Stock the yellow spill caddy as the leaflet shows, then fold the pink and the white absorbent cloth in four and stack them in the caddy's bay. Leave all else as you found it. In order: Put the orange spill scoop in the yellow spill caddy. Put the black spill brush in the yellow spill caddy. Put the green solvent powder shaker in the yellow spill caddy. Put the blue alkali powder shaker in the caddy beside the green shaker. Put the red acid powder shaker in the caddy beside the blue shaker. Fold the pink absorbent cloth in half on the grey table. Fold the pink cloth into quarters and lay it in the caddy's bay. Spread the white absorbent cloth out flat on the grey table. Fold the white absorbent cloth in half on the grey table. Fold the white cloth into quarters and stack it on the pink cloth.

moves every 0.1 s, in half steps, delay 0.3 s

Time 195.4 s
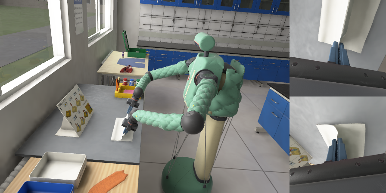C525 R482731651460587473591542499002e531684789 L482731576460588525591542499003e577633472

R531530501500500508500 L534530501500500508500
R530530503499500507500 L528526502499500507500
R519516503500500506500 L518516501499500504500
L509504502
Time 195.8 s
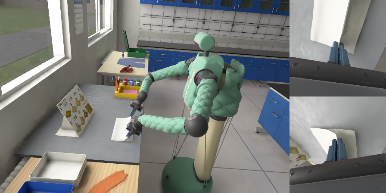C525 R487737651454585473588547499002e535689790 L487737576454585525588547499003e581636471

R501498501
hold
hold
hold
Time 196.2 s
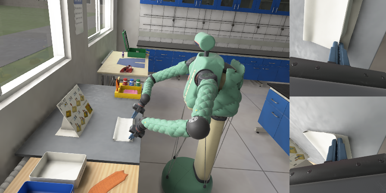C525 R490740651452583473587550499002e537691790 L490740576452584525587550499003e582638471

R503496503 L504496501
R504496504
hold
L501496501
hold
